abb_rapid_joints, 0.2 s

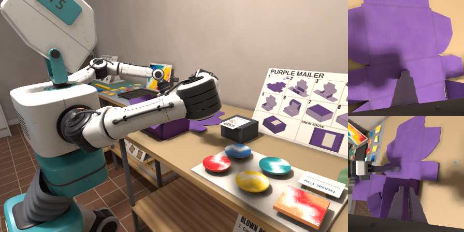R joints 119 54 -116 102 130 -44 41, 528 -122 116, 28 66 -70, -5 -71 -70, 12. L joints 108 15 -119 63 126 -58 35, 616 37 17, 16 -33 -93, -7 -95 32, 0. Torso joints 205. Base. Camera -133 -814 460, 60 72 -35, 74 -66 -8
T_ROB_R: MoveAbsJ [118.9,54.3,-116.0,101.8,130.4,-44.5,41.0], vmax, fine, tool0;
T_ROB_R: g_MoveTo 12.5;
T_ROB_L: MoveAbsJ [107.7,14.7,-118.8,63.4,126.2,-58.0,35.4], vmax, fine, tool0;
T_ROB_L: g_MoveTo 0.0;
Set_torso [205.2];
Set_base [0.0,0.0,0.0];

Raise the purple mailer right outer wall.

T_ROB_R: MoveAbsJ [119.5,44.5,-116.6,98.7,127.2,-44.5,48.1], vmax, fine, tool0;
T_ROB_L: MoveAbsJ [106.8,14.3,-119.1,63.1,126.0,-57.9,35.2], vmax, fine, tool0;
Set_base [0.0,-0.1,0.0];
